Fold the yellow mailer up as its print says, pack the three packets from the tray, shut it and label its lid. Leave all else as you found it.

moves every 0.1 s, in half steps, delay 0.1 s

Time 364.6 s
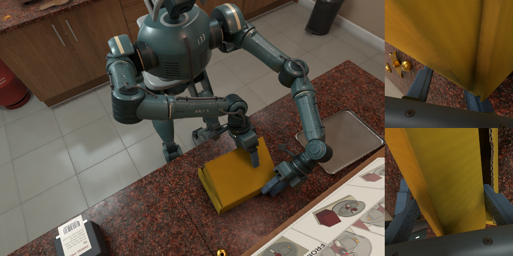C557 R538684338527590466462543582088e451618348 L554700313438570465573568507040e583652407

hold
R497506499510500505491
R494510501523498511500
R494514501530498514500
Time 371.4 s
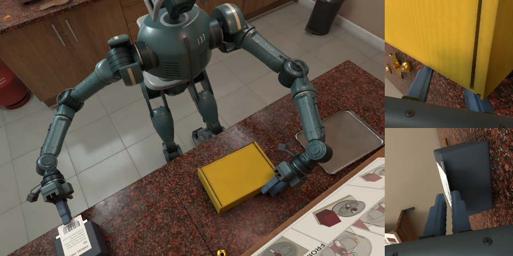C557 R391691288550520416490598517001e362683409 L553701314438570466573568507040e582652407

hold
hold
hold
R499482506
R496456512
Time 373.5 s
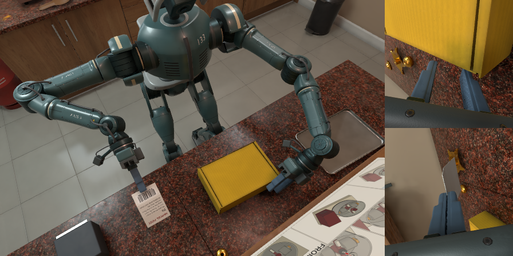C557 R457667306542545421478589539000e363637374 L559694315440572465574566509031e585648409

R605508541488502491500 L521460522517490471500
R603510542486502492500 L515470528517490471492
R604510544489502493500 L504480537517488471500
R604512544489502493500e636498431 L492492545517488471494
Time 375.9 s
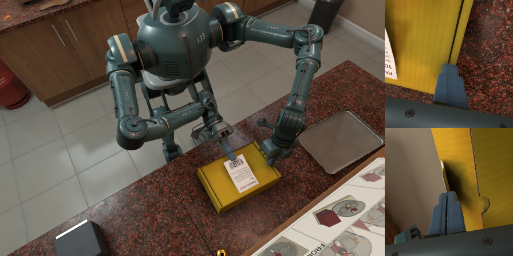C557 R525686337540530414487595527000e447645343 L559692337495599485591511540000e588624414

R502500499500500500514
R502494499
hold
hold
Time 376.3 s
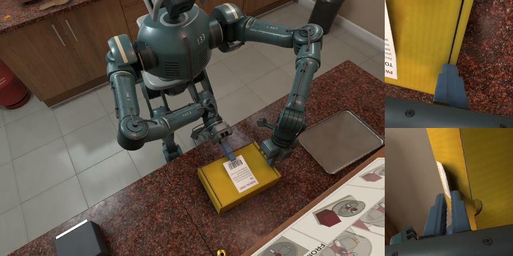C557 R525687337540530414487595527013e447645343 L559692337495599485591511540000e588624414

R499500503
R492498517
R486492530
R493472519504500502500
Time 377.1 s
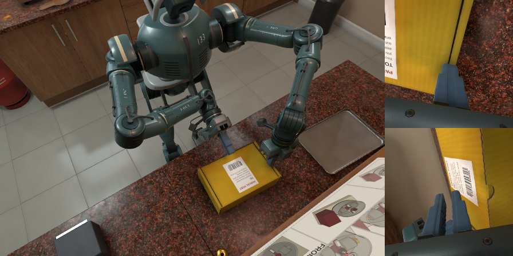C557 R524680340539537416484593534010e445641342 L559692337495599485591511540000e588624414

R523510450533500515497e487490498
R525510449533500515500e489490497
R523510450533500515495
R522512451533500515500
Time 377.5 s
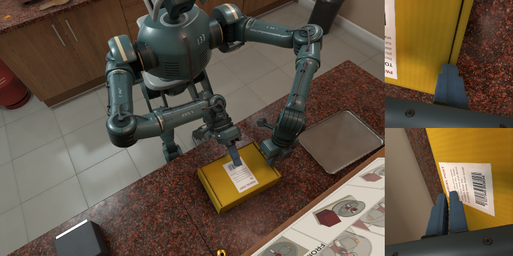C557 R529681329533561428474580555004e442638342 L559692337495599486591511540000e588624414

R522516456530498514500
R518522465521498511500
R512530474510500505500
R509534480
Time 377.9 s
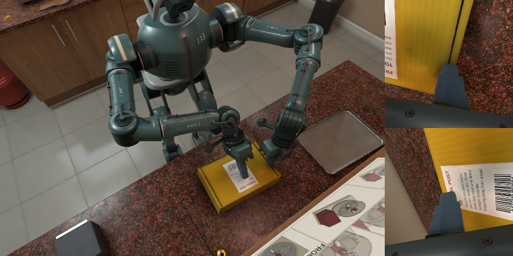C557 R534685319526578443466563570000e445639342 L559692337495599486591511540000e588623414

R508534486
R504522491
hold
R501508497
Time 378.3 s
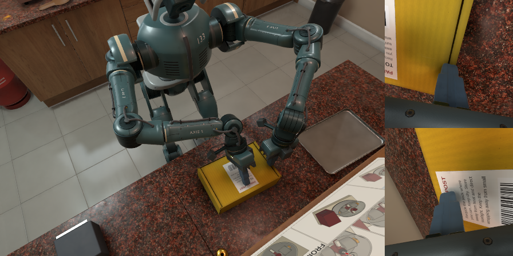C557 R535690317526578443467562571000e446641342 L559692337495599485591511540000e588623414

hold
R500510500
R495510508
R489512521
R484512536503500501500
R481512545
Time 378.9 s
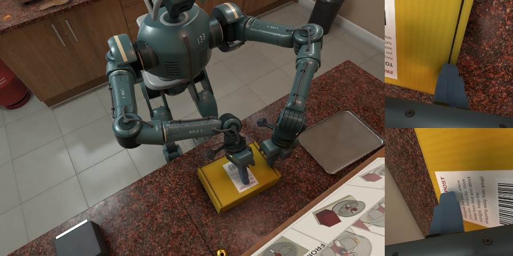C557 R534690319527577443467563570000e445641342 L559692337495599485591511540000e588623414

R477512547e489496497 Le499506498
R477512547
R477512547
R477510547
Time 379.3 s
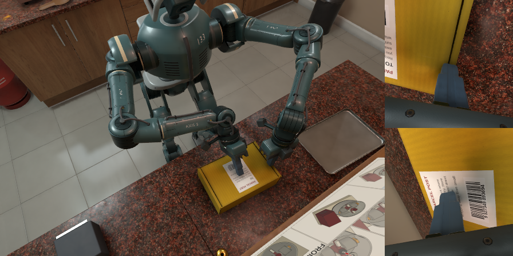C557 R530690327527577442467564570000e443641342 L559692337495599485591511540000e587623414

R477510547
R479504546504500502510 L503512501
R481478542504500502507 L502476503
R483446537503500501515 L505438509502500499512
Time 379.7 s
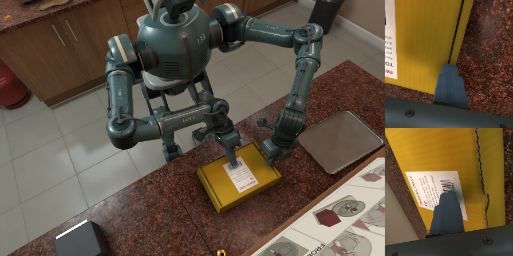C557 R526690336527578443467563570000e442641341 L559692337495599486591511540000e587623414

R483434534e497460502 L507424524
R482444535500502500521 L513440541500500500522
R483454534 L520456551
R483454534500500500515 L521460557500500500517
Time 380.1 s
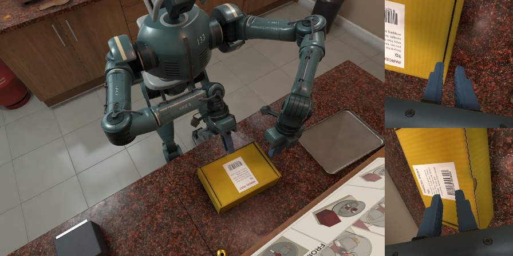C557 R522679344527578444467562571023e441634342 L561679342495599486591510541020e590618420

R483452534 L521462557e526476557
R483452534500500500515 L521464557500500500517e523480556
R486454534 L521464557
R487458532 L519468554
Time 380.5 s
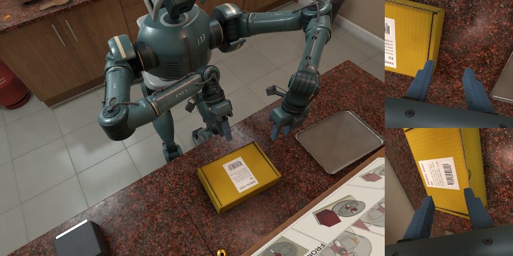C557 R518667353527578444467562571050e441627343 L566670356495599486591511540050e597613435

R491474520 L511480533
L505494511
hold
hold
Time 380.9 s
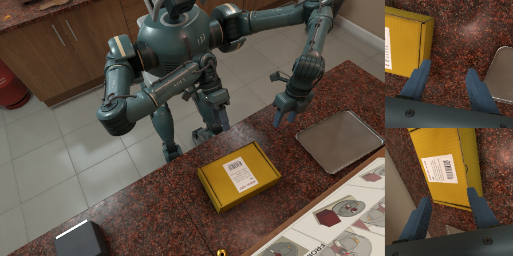C557 R516662356527578444467562571050e441625343 L568666362495599486591511540050e599613440

hold
hold
hold
hold
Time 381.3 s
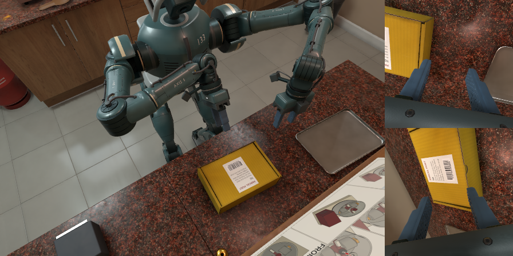C557 R516662356527578444467562571050e441625343 L568666362495599486591510541050e599613439

hold
hold
hold
hold
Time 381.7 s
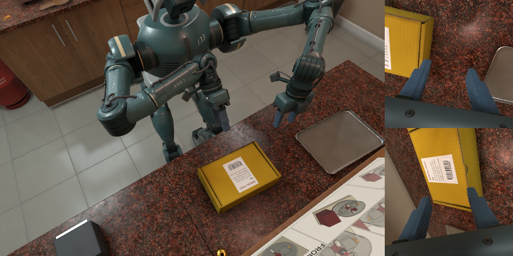C557 R517662356527578444467562571050e441625343 L568666362495599486591510541050e599613439

done
